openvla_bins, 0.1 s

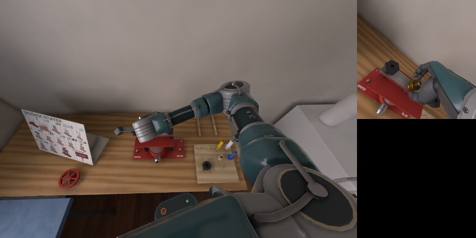R -132 56 647, 1 55 83, -11 -83 55, 39, tips 14 19 124, 24 73 125, 6 74 125, -10 41 63, -22 40 57. Base. Camera 838, 0 -56 -83

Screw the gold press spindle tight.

128 128 128 127 103 92 104 128 128 128 128 128 128 128 128 128 128 128 128 128 128 129 128 128 128
